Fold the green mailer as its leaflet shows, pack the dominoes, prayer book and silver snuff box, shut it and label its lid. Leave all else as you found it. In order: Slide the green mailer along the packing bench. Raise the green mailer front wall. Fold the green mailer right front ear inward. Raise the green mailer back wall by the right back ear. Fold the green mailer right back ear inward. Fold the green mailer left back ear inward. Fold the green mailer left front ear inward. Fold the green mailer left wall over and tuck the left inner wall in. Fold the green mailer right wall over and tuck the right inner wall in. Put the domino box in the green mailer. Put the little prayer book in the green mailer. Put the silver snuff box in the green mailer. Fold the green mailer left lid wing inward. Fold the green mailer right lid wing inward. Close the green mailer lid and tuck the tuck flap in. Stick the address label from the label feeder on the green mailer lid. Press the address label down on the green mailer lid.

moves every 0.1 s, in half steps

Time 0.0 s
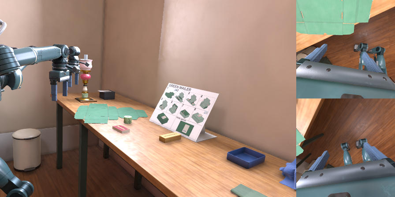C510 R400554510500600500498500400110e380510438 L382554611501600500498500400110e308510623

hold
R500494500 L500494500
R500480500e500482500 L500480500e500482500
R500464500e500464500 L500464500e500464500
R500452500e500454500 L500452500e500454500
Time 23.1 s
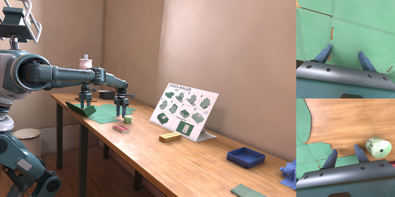C510 R461604620502600498568497427054e434531554 L388607658500600500569500428083e315564664

R499528504
R499526504
R496518510
R491514514
R490514518
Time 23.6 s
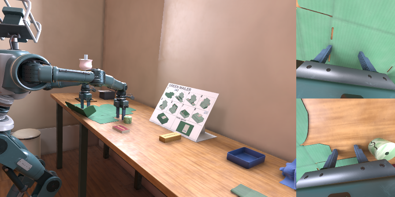C510 R460607621502600498568497427051e433533555 L388607658500600500569500428083e315564664

R488514520
R488510517
R490506513
R494500508
R494496508
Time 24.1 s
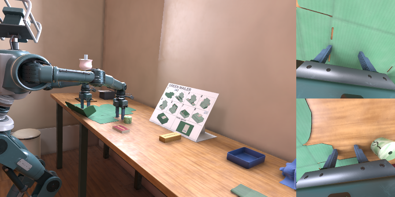C510 R459606622503600498568497427052e433532556 L388607658500600500569500428083e315564664

R491484511
R490476515
R486468520503500503500
R480464525504500504500
R468464534506504506500
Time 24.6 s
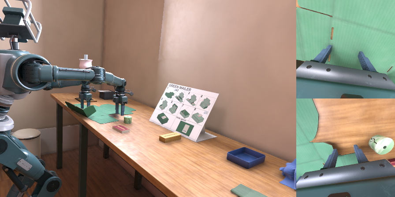C510 R458599624503600498567497426051e433529556 L388607658500600500569500428083e315564664

R458472543504510504500
R447484549504520504500
R443502550501530504500
R447516543500536503500
R456508538500538500500
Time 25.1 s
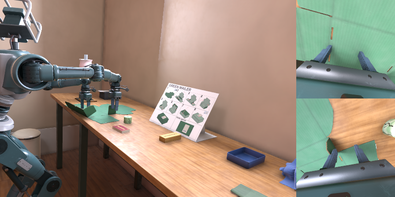C510 R446594634500600500551500414053e429526562 L388607658500600500569500428083e315564664

R457514536500538500500
R459522535499538501500
R461534532500536503500
R466544528501536501500
R474544522500530500500
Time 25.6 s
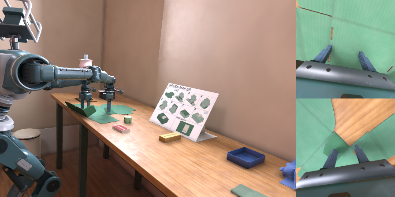C510 R436599641500600500522500402053e424530570 L388607658500600500569500428083e315564664

R483536517500522500500
R493522510
hold
R500510503499500501500
hold
hold
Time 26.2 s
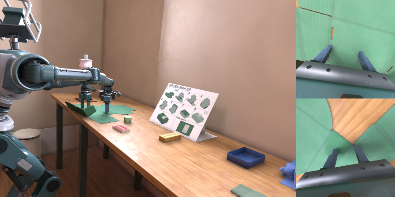C510 R433604643500600500508500400053e422532572 L388607658500600500569500428083e315564664

R500500492499506501540e509488492
R499490482499516501540e519476476
R499476470499526499540 Le497506497
R502466462499532499540
R505468459499536501534
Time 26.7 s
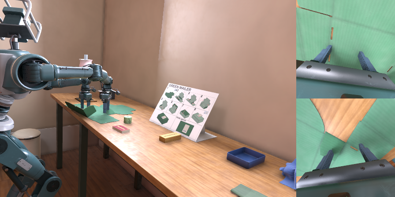C510 R432599637501600500491500400085e427526565 L388607658500600500569500428083e315563664

R506476460499538501500
R509482466499538501500
R513488470500538500500
R514496480499538501500
R516502490499538501500
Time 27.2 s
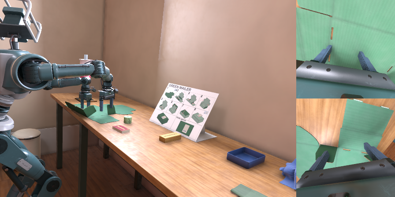C510 R434594629500600500460501408110e433521556 L388607658500600500569500428083e315563664

R518506504499536501500
R521508516500536500500
R522508529500538500500
R522510537500534500500
R522516546500522500500
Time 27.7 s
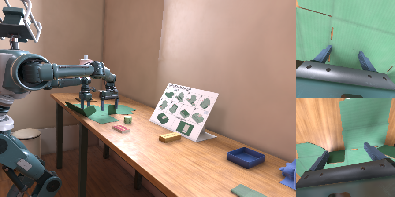C510 R439595632500600500432500427110e430523561 L388607658500600500569500428083e315563664

R516520551
R502518542
R488512528
R487506510
R490502498499500501500
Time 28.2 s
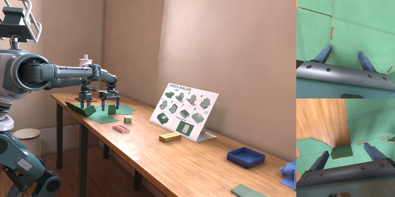C510 R439598641500600500427500432110e424527569 L388607658500600500569500428083e315563664

R490496490
R485490487497500503500
R485482484493500507500
R482476484487500513500
R476472481484498515500
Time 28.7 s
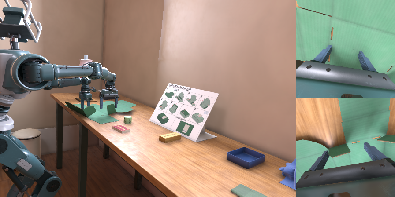C510 R436593637496600497427495432110e426524567 L388607658500600500569500427083e315563664

R471472476484498518500
R464476468486500517500
R458482463487500513500
R455494460490500510500
R455506460
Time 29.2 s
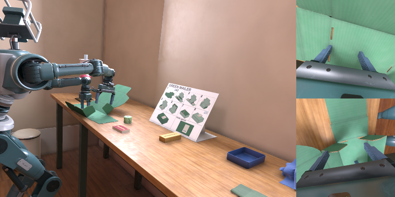C510 R427585630488599489428484433110e428519563 L388607658500600500568500427083e315563664

R458518460497498503500e519488468
R461530463499498499500
R471534470500500497500
R479534479501500499500
R490530487
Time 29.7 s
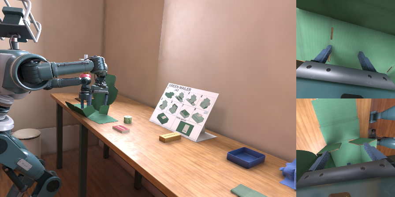C510 R419586623493600493427490432109e433515554 L388607658501600500568500427083e315563664

hold
hold
R504526501496500504460
R507532504499500501460
R510534507499500499460
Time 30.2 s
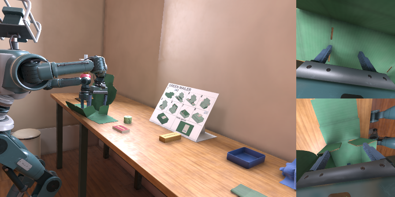C510 R419587623495600496427493432100e433515554 L388607658501600500568500427083e315563664

R508536506500500497460
R506536503504500496460
R501536499506500494468
R499536496
R497534494499500499500
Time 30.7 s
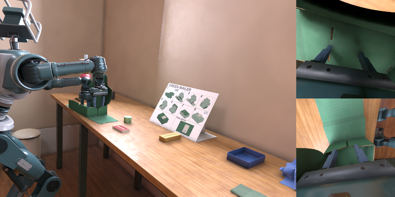C510 R421590625500600501427501432051e433516553 L388607658500600500568500426083e315563664

R496534493
R494536491
R494536491
hold
hold
L499524504501500504460
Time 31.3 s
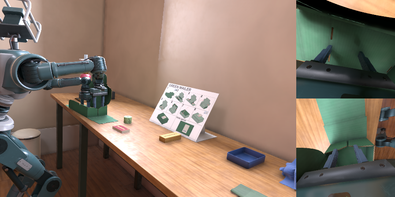C510 R421590625502600502427503432050e433515553 L388607658501600500568500426083e315563664

L500508506500500503460
R494536491 L501488510500502500460
L497468517499500496460
L493462524492494486460
L484468535486486477460
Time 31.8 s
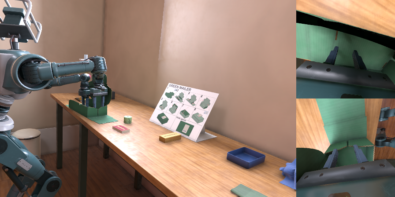C510 R421590625502600502427503432050e433515553 L387600662507600496569492428041e312562666

L478478541483482474460
L475480544483482474463
L477482545483482474500
L475482546482482473500
L477482548482482473500
